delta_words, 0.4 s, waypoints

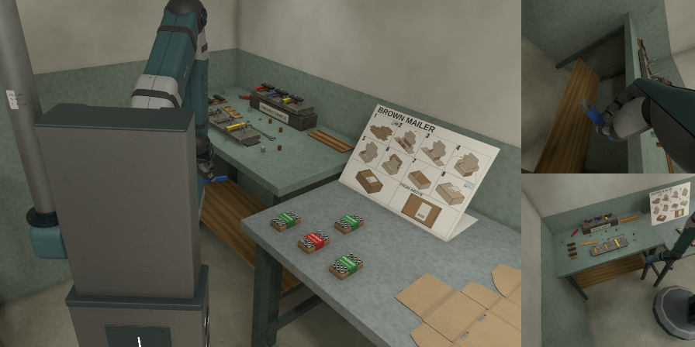R -137 709 1205, 34 93 12, -24 -4 97, 0, tips 16 36 125, 17 57 126, 7 45 63. Base. Camera 1536, 2 50 87, 100 -4 0

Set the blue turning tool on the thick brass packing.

R up 98 close 1t503517494i502483494m500500500 B500500500
